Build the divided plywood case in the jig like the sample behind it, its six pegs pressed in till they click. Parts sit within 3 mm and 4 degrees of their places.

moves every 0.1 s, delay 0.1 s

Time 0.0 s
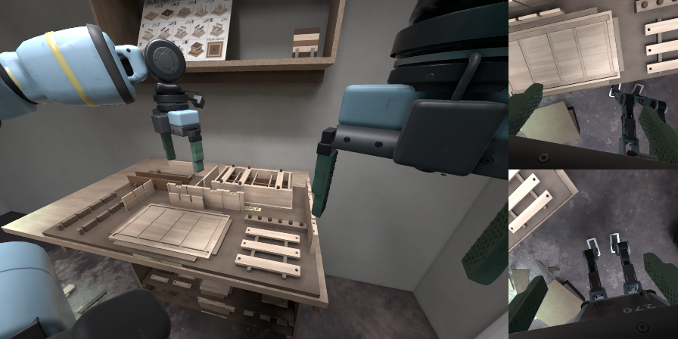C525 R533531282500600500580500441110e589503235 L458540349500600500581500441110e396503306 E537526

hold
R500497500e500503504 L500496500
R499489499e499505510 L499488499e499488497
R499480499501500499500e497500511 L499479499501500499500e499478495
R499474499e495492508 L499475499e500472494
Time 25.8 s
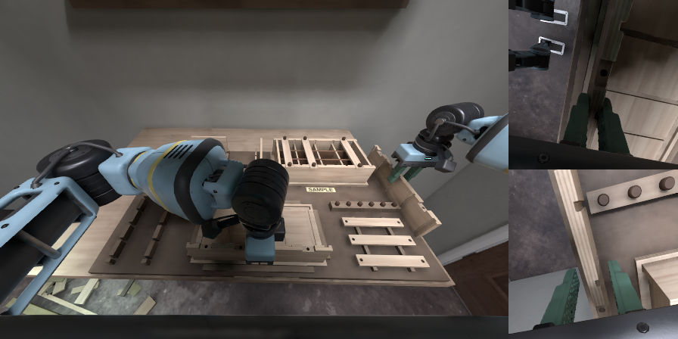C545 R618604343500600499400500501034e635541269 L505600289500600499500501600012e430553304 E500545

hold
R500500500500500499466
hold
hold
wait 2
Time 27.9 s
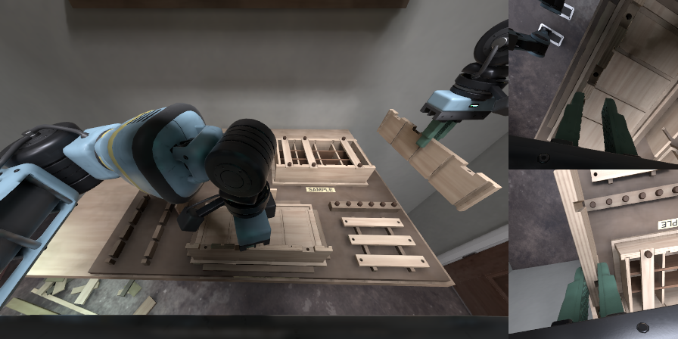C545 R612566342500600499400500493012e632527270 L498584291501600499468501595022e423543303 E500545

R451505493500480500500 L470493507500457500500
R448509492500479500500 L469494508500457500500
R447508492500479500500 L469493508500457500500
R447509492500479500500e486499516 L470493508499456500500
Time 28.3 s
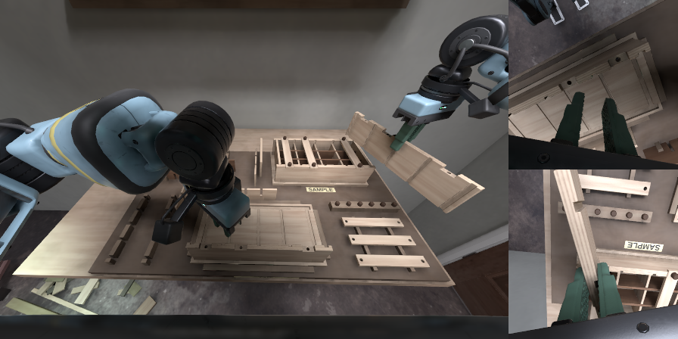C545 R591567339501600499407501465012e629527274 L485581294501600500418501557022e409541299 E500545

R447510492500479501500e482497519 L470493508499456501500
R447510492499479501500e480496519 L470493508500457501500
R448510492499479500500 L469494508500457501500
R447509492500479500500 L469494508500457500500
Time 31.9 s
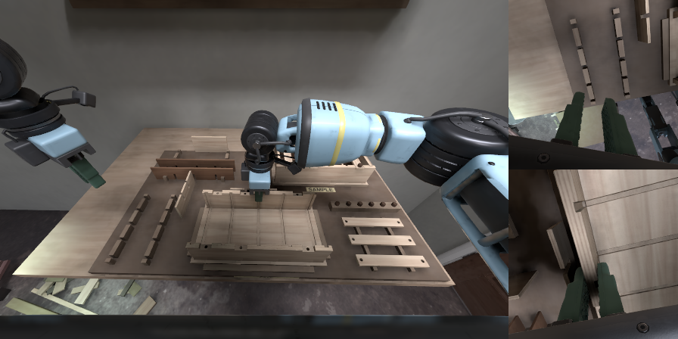C545 R505602325500600499499499400012e579539305 L417566310501600499590499457022e366534258 E500545

hold
hold
R500502500500500500510
hold
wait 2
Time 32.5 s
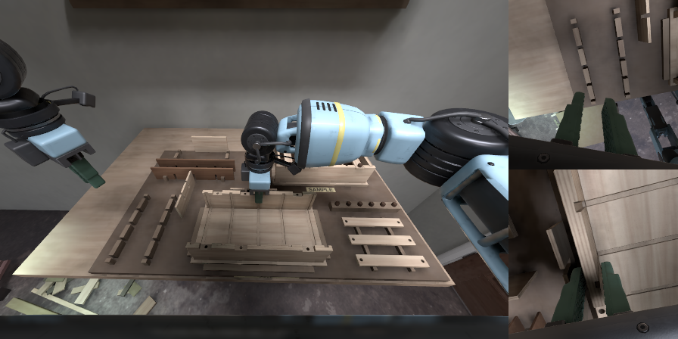C545 R505602325500600499499499400022e579539305 L417566310501600499590499457022e366534258 E500545

R500498499
R500497499
R500491500
R500483500
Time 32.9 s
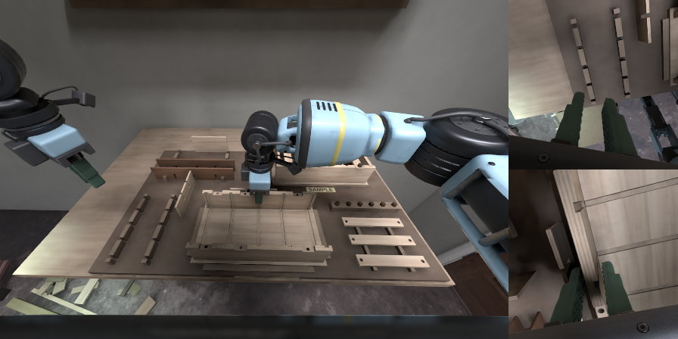C545 R505602325500600499499499400022e579538305 L417566310501600499590499457022e366534258 E500545

R499476502
R497473506
R495478510
R494490513
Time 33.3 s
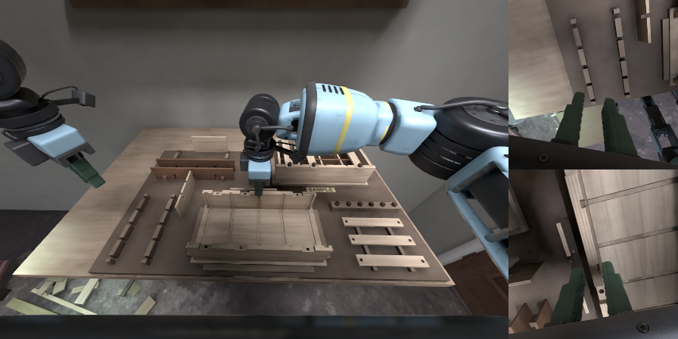C545 R505592326500600499499499400022e579534304 L417566310501600499590499457022e365534258 E500545

R493503514
R493514513
R495517510
R498514505
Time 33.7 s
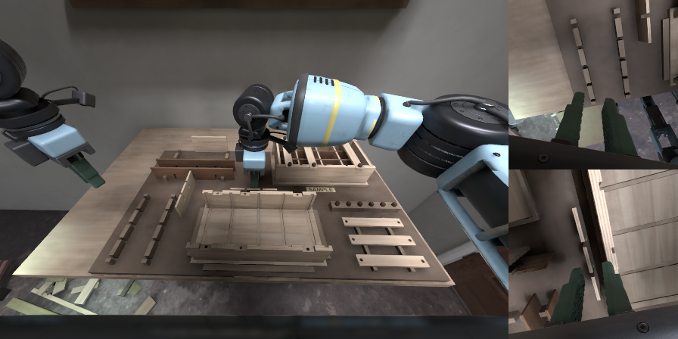C545 R502593332500600499499499400022e574534305 L417566310501600499590499457022e366534258 E500545

R500509501
hold
hold
hold
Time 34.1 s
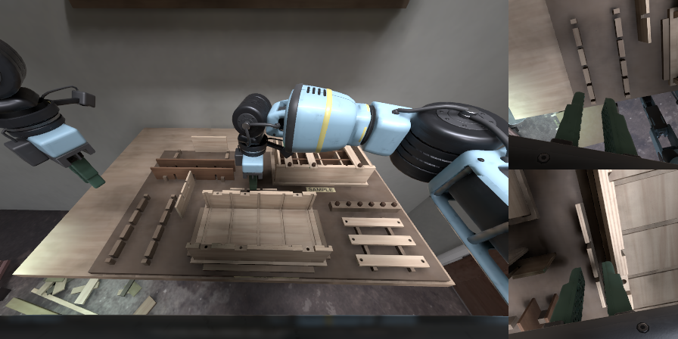C545 R501597333500600499499499400022e573537305 L417566310501600499590499457022e366534258 E500545

R500500500500500500492
hold
hold
hold
R500503500
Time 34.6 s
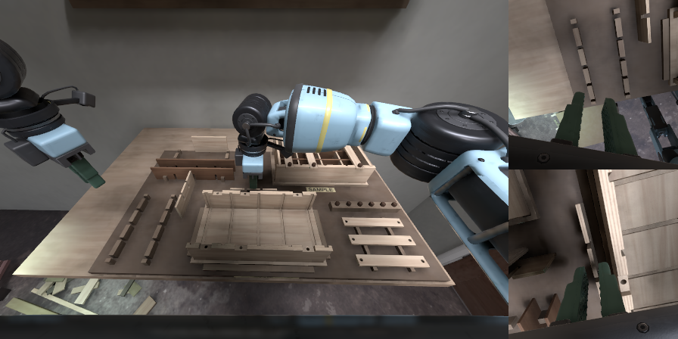C545 R501597333500600499499499400014e573537305 L417566310501600499590499457022e366534258 E500545

R499508500
R499515500
R500522500
R501523500
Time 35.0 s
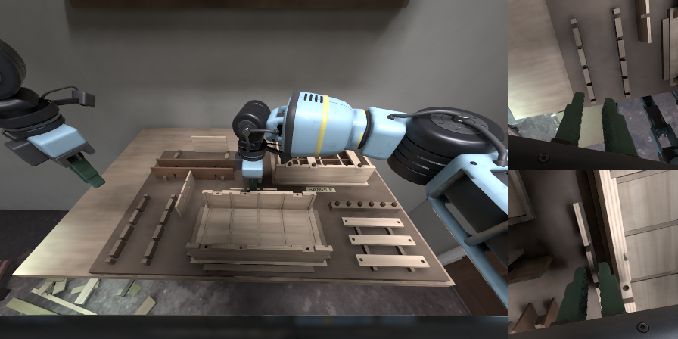C545 R501601333500600499499499400014e573539305 L417566310501600499590499457022e366534258 E500545

R500518500
R500510501
R500504500
hold
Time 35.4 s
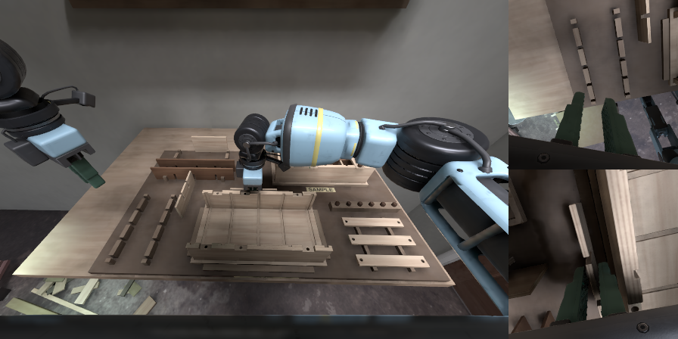C545 R501608333500600499499499400014e573543305 L417566310501600499590499457022e366534258 E500545

hold
hold
R500500500500500500486
hold
hold
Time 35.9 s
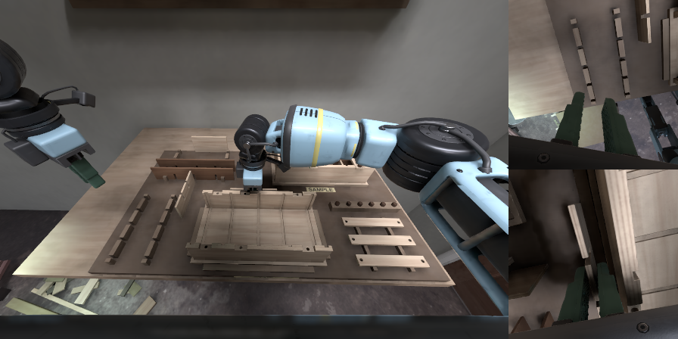C545 R501608333500600499499499400006e573543305 L417566310501600499590499457022e366534258 E500545

hold
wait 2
R500495500
R500488500
R500478500
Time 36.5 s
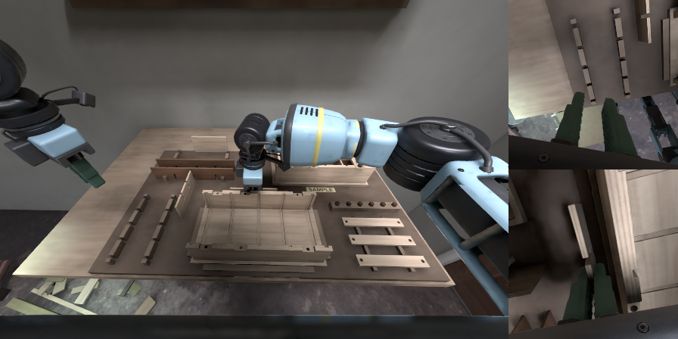C545 R501607333500600499499499400005e573543305 L417566310501600499590499457022e366534258 E500545

R500469500
R500460499500499500500e501476498
R500455498500498500500
R500459496500494500500
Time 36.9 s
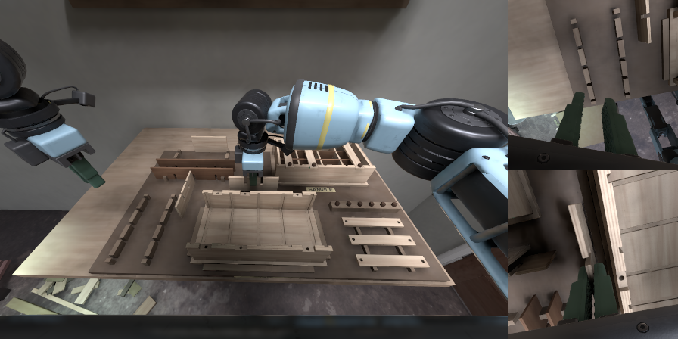C545 R501592333500600500500500400005e573535305 L417566310501600499590499457022e366534258 E500545

R501468493500489500500
R501479490500482500500
R502488487500477500500
R502496484500473500500
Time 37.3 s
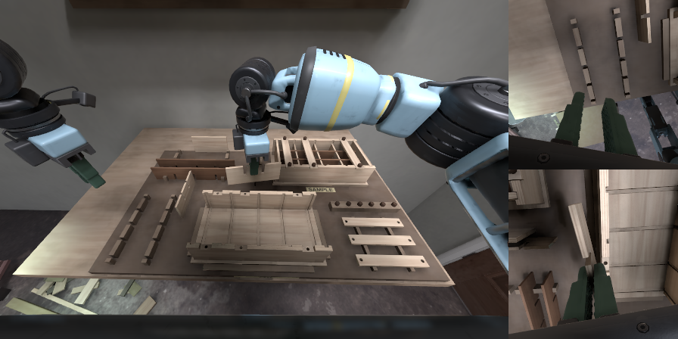C545 R502580329500600500521500402005e574528304 L417566310501600499590499457022e366534258 E500545

R502500482500471500500
R503502482500470500500
R503502482500469500500
R503502482500469500500
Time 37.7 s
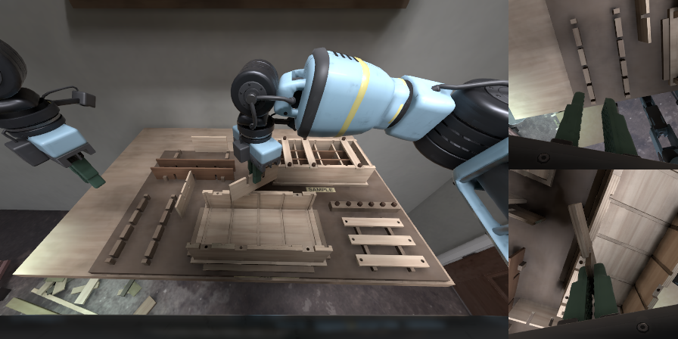C545 R503579322500600500561500421005e578529304 L417566310501600499590499457022e366534258 E500545

R502502482500469500500e506500499
R502502482499470500500
R502502483499470499500
R502504484500471499500
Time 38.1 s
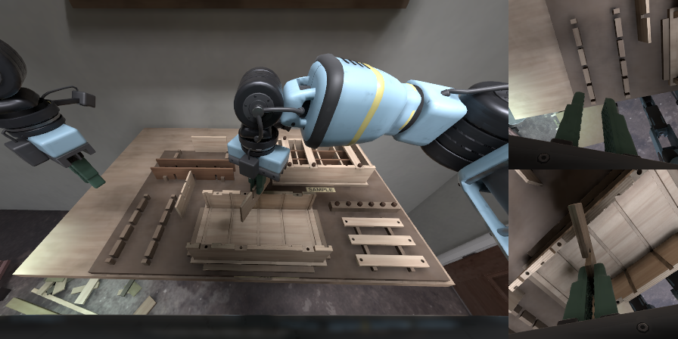C545 R504580314500600499590500457005e580530303 L417566310501600499590499457022e366534258 E500545

R502506485500474500500
R502507487500479500500
R502507491499484500500
R501507495499491500500
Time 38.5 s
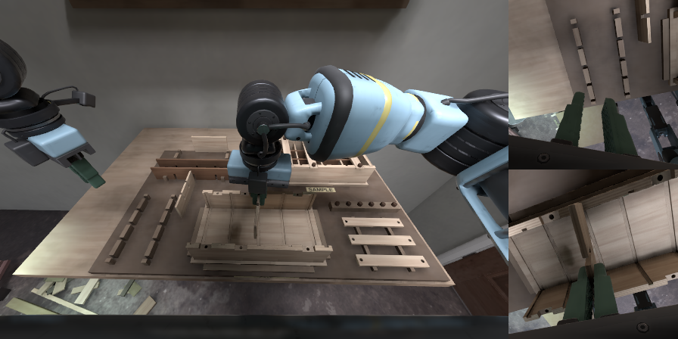C545 R505583307500600500600500493005e582532304 L417566310501600499590499457022e365534258 E500545

R500506498500496500500
R500504499
hold
R500500500500500500500
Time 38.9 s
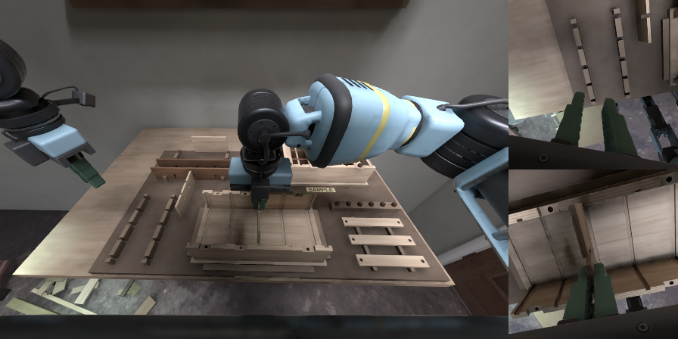C545 R505585306500600499600500499005e582534304 L417566310501600499590499457022e366534258 E500545

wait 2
R500501499
R500502499501500499500
R501504499
R500505500
R500505500
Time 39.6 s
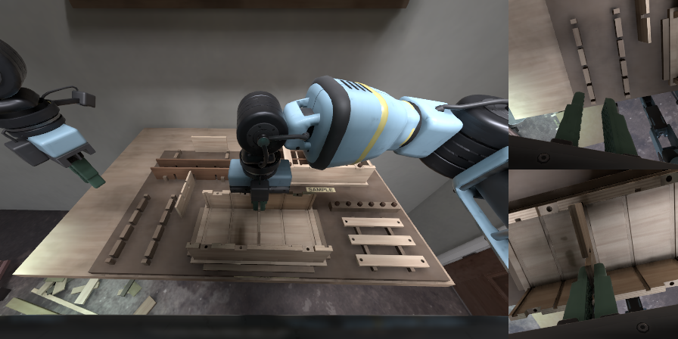C545 R505586306501600500600499499005e582534304 L417566310501600499590499457022e366534258 E500545

R500503500
hold
hold
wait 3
R500506500
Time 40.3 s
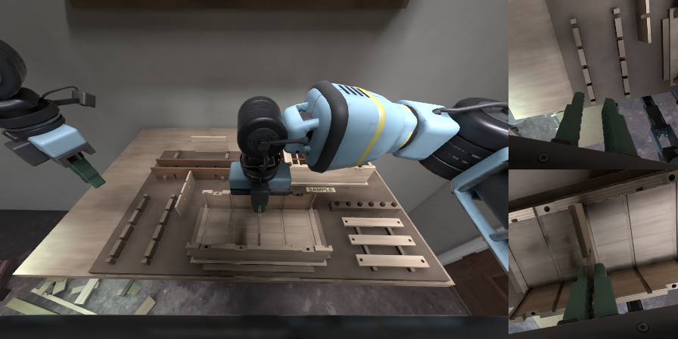C545 R505587306501600500600499499005e582535304 L417566310501600499590499457022e366534258 E500545

R500512500
R500519500
R500524500
R500526500
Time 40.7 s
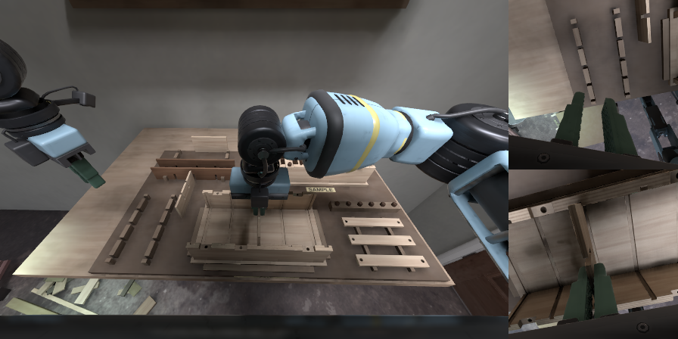C545 R505592306501600500600499499005e582537304 L417566310501600499590499457022e366534258 E500545

R500523500e500509500
R500518500
R500511500
R500508500
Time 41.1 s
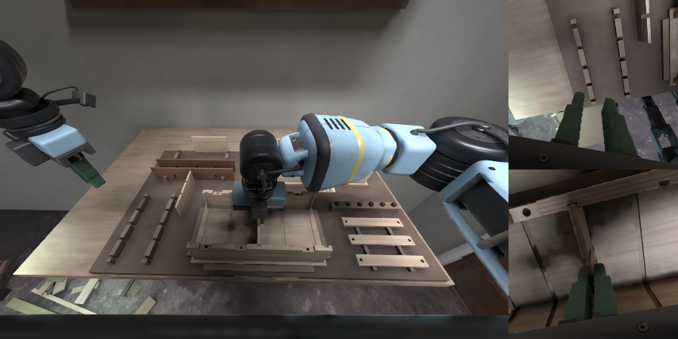C545 R505602306501600500600499499005e582542304 L417566310501600499590499457022e366534258 E500545

R500506500
R500506500
R500506500
hold
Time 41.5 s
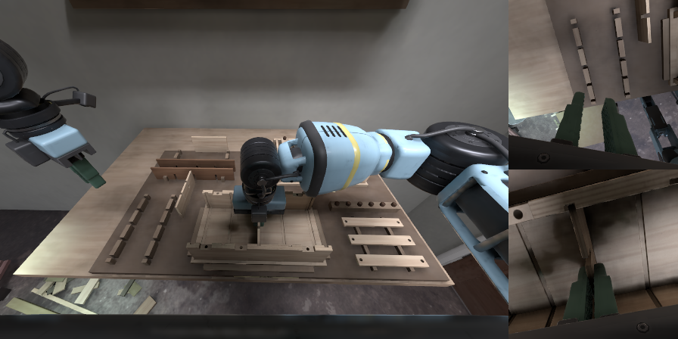C545 R505605306501600500600499499005e582544304 L417566310501600499590499457022e366534258 E500545

hold
R500501500
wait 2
R500501500500500500511 L503503502500498500506
L507506505500497500500
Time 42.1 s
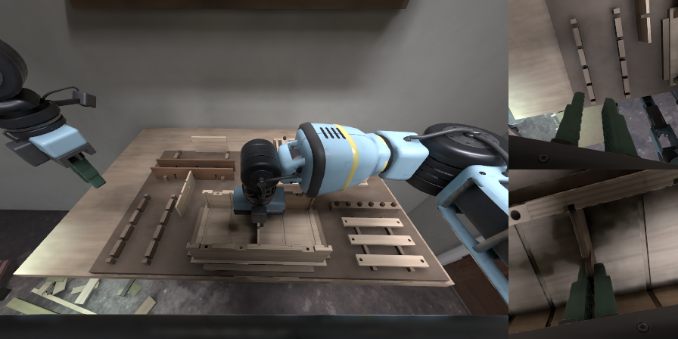C545 R505606306501600500600499499005e582545304 L417566310501600499591499458022e366534258 E500545

R500499500 L512511510500495500500
R500496500 L517516514500493500500
R500488500 L522522518500491500500
R501479500 L526526522501489500500
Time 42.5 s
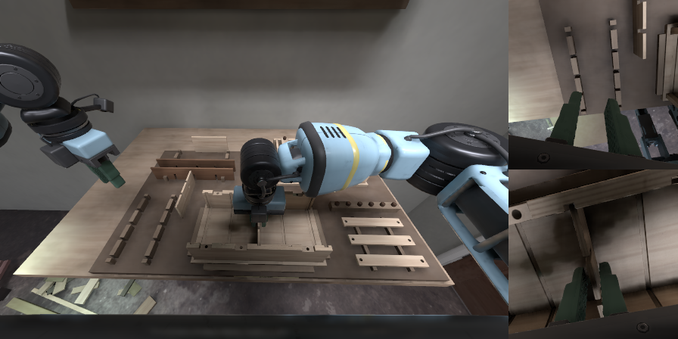C545 R505605306501600500600499499016e582544304 L423572315500600499594499466028e368534263 E500545

R504471500 L529528524501488500500
R510466499 L530529525500488500500
R519467500 L529528524500488500500
R529471500 L528527523501488500500
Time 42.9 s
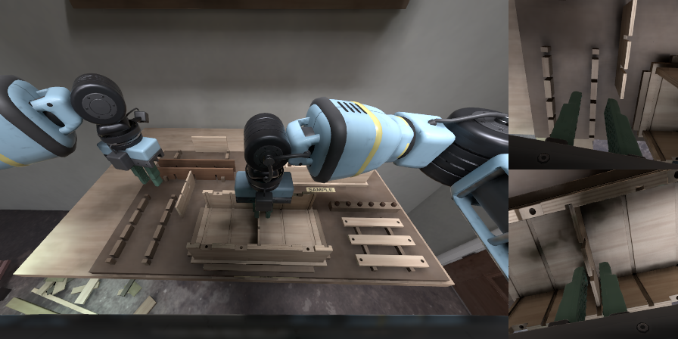C545 R508592306501600500600499499016e584538304 L436585326500600499599500484028e377538276 E500545

R539478500 L524523520501490500500
R547483500 L519518516500492500500
R551487500e548494477 L513512511500494500500e512502511
R552488500e547495473 L508508506501497500500e506499506
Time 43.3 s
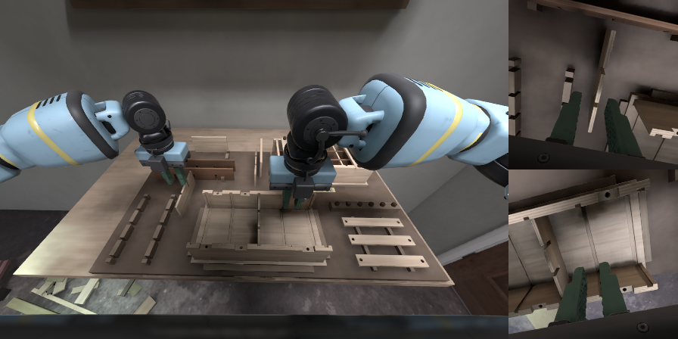C545 R526582306501600500600499499016e600534298 L445594334500600499600500498028e386542285 E500545

R552488499500500500500e546498470 L504503503
R552488500e542500468
R552489500e538500466
R552489500
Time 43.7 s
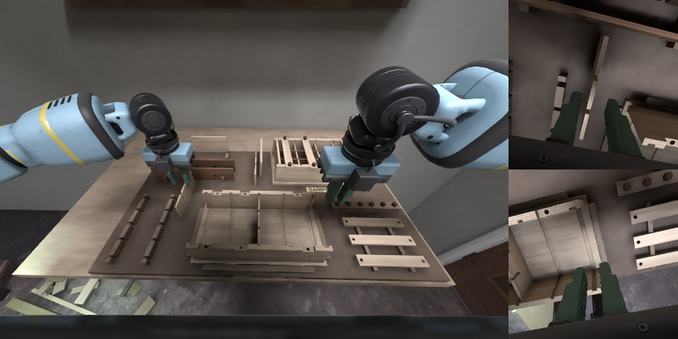C545 R549577306500600500600500499016e620532285 L447595335500600500600500500028e388541287 E500545

R552488500
R552489500499500500500
R551489500
R549489500
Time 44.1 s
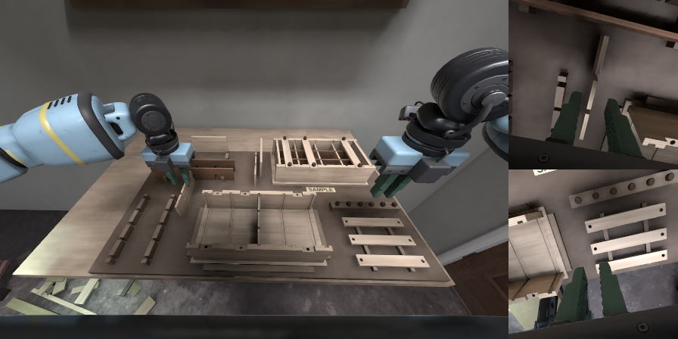C545 R572572307500600500600500499016e635534269 L446595336500600500600500500028e388541287 E500545

R543490500
R535492500
R525495501
R515497501e504499491
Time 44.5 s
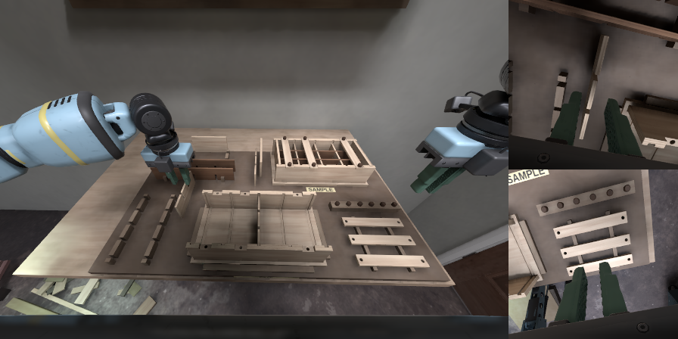C545 R590568307500600500600500499016e642536256 L446595336500600500600500500028e388541287 E500545

R507499500e502498495
Re500498499
L500500500500499500500
hold
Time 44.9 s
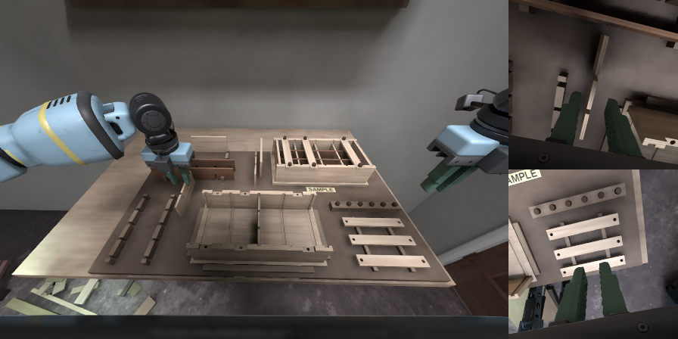C545 R593567307501600499600499499016e643535253 L446595335500600500600500500028e388541286 E500545

hold
L500505499
L499512498
L499519498
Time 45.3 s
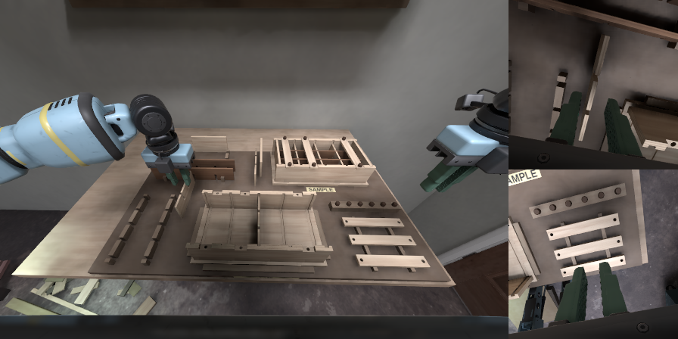C545 R593567307501600499600499499016e643535253 L446596335500600500600500501028e388542286 E500545

L500523499500500499500
L500520500
L500515500
L500507500
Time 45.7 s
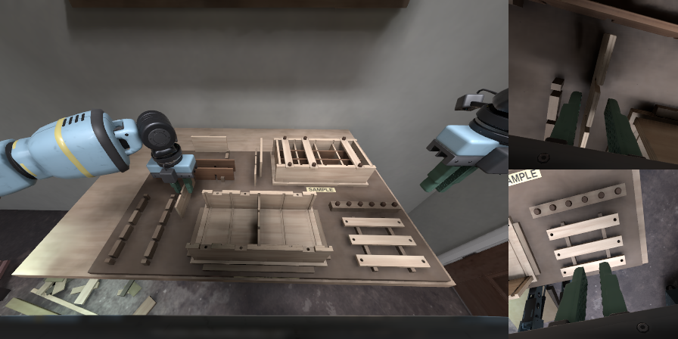C545 R593567307501600499600499499016e643535253 L446605335501600500600499501028e387546286 E500545

hold
L500500500
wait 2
L500500500500500500472
hold
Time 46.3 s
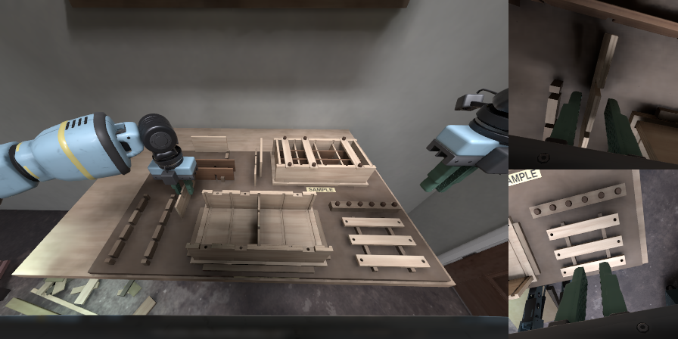C545 R593567307501600499600499499016e643535253 L446606335501600500600499501028e387547286 E500545

hold
hold
hold
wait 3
L500495500
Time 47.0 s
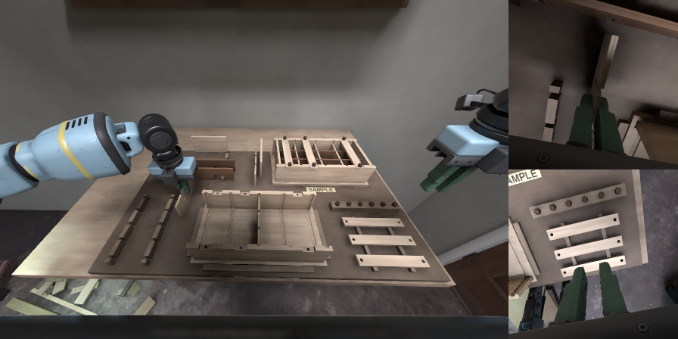C545 R593567307501600499600499499016e643535253 L446606335501600500600499501005e387547286 E500545

L500488500
L500478500
L500469500e500484500
L502461498e502480501
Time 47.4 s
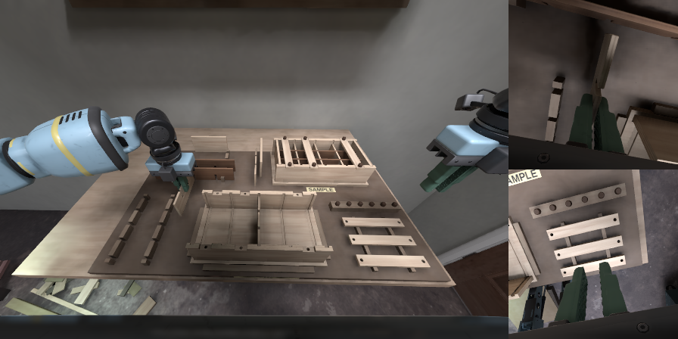C545 R593567307501600499600499499016e643535253 L446601335501600500600499501005e387545286 E500545

R500500500 L506459495e504480502
L513465490
L521473485
L530484478
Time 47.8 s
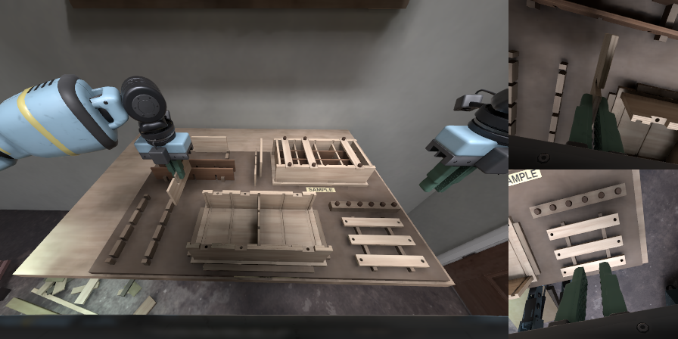C545 R593568307501600499600499499016e643535254 L449585333501600500600499501005e388537287 E500545

L537491473
L540497470
L541499469e522493513
L540501470
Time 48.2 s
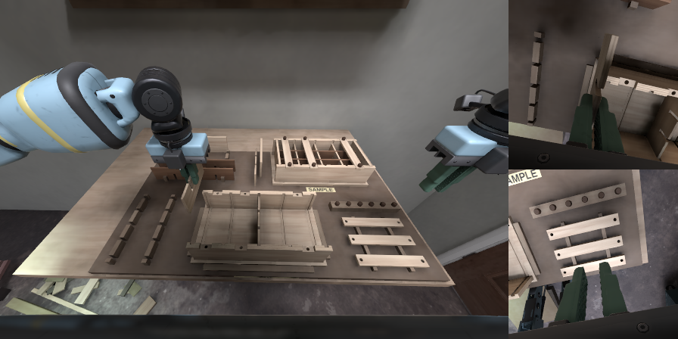C545 R593568307501600499600499499016e643535254 L465580322500600500600500501005e395534291 E500545

L537502473
L530505478
L522506484
L513506490
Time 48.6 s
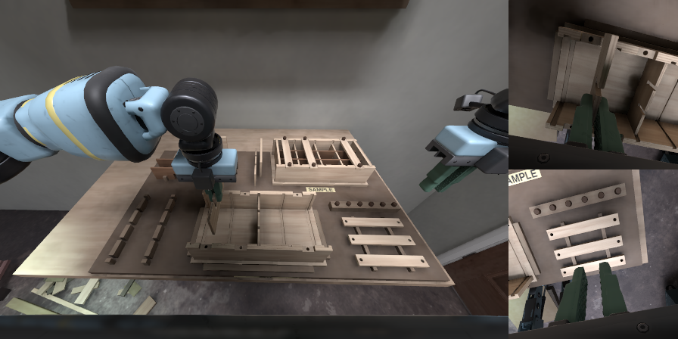C545 R593568307501600499600499499016e643535254 L481581310500600500600500501005e405533297 E500545

L506505495
hold
L500501500
hold
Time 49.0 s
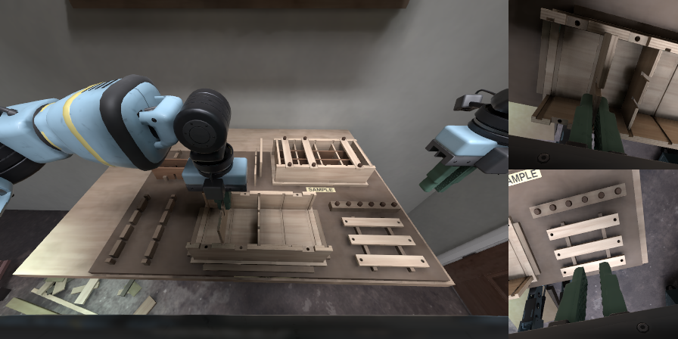C545 R593568307501600499600499499016e643535254 L484583308501600500600499501005e408534298 E500545

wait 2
L500501500
L501502500500500501500
L501504500
L500505500
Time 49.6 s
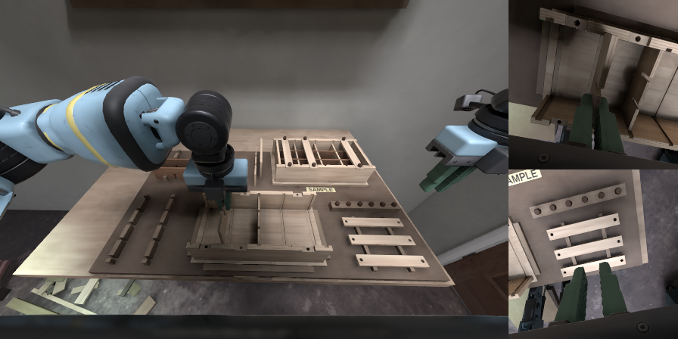C545 R593568307501600499600499499016e643535254 L485584308500600500600500501005e409534298 E500545

L500504500
L500503500
hold
hold
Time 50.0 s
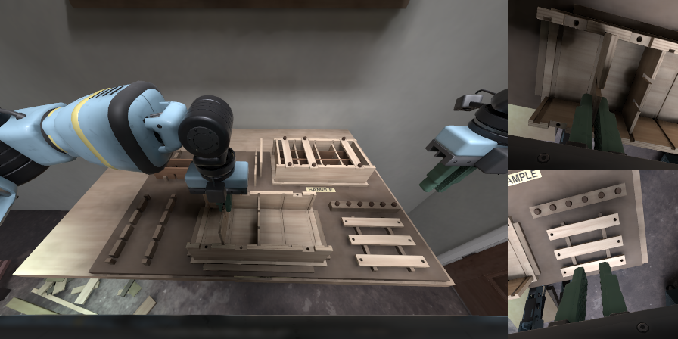C545 R593568307501600499600499499016e643535254 L485585308500600500600500501005e409535299 E500545

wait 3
L500506500
L500512500500501500500
L500519500
L500524500
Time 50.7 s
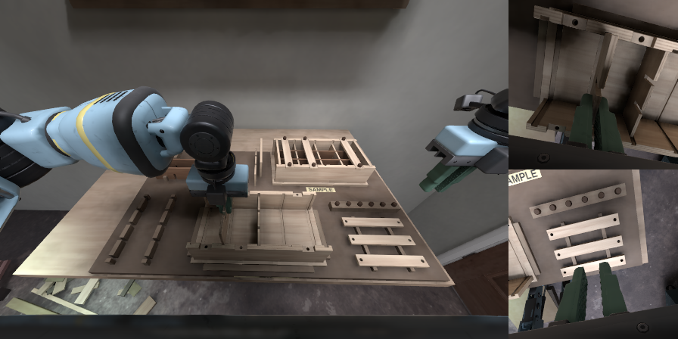C545 R593568307501600499600499499016e643535254 L485588308500600500600500500005e409536299 E500545

L500526500e500511501
L500523499500499500500
L500517499
L500511500
